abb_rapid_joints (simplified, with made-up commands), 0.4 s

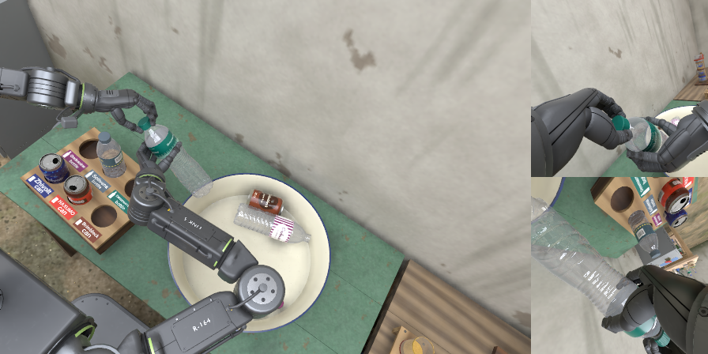R joints 90 33 -87 127 25 -61 -48, 527 25 319, 99 10 7, -4 78 -62, 50, tips 13 9 105, 18 72 106, 4 71 106, -10 71 103, -23 77 91. L joints 126 58 -108 121 83 -26 56, 500 71 389, 19 -56 -81, -80 38 -45, 21, tips 14 -23 104, 18 -55 105, 3 -59 106, -11 -51 102, -23 -53 92. Torso joints 665. Base. Camera 141 -340 1119, 50 14 -86, 54 -82 18
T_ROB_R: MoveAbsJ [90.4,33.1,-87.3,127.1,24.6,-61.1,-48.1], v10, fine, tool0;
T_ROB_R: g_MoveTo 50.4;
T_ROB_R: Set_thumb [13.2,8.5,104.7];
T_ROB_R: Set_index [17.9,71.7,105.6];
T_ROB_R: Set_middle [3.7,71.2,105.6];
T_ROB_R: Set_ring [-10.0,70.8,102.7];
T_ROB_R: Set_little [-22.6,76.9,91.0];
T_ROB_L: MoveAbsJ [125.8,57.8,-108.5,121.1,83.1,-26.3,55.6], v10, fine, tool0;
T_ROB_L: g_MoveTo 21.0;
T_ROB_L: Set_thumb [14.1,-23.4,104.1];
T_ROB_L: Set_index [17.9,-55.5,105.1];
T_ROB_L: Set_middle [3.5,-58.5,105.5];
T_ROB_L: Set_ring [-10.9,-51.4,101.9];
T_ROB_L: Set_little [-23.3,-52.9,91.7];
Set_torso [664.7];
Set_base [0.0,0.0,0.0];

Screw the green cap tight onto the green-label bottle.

T_ROB_R: MoveAbsJ [90.4,33.0,-87.4,127.1,24.5,-61.3,-48.2], v10, fine, tool0;
T_ROB_R: g_MoveTo 35.4;
T_ROB_R: Set_thumb [10.0,32.5,100.7];
T_ROB_R: Set_index [17.4,61.6,105.5];
T_ROB_R: Set_middle [3.1,63.0,103.6];
T_ROB_R: Set_ring [-9.9,65.1,101.9];
T_ROB_R: Set_little [-22.9,76.2,91.5];
T_ROB_L: MoveAbsJ [102.8,59.0,-86.2,111.1,128.0,-29.5,-20.8], v300, fine, tool0;
T_ROB_L: g_MoveTo 6.1;
T_ROB_L: Set_thumb [15.1,-50.9,92.7];
T_ROB_L: Set_index [17.0,-39.6,99.8];
T_ROB_L: Set_middle [4.2,-47.7,101.5];
T_ROB_L: Set_ring [-10.9,-51.3,101.9];
Set_base [-0.1,-0.1,0.0];
